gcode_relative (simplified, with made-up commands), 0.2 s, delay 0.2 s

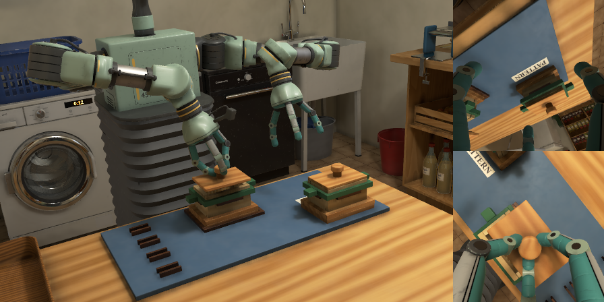R 506 2 157, 24 31 -92, 39 -90 -20, 23, tips 0 -18 145, 18 11 146, -17 10 146. L 437 279 162, 40 3 -91, 0 100 4, 138, tips 0 76 147, 67 -39 147, -67 -39 147. Base. Camera 1539 -467 622, -85 40 -35, 45 89 -8

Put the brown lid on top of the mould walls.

T1 G91 G1 X-10.8 Y3.9 Z-9.1 A0.4 B-0.3 C0.0 S7.8
T2 G91 G1 X0.0 Y0.0 Z0.0 A0.0 B0.0 C0.0 S138.1
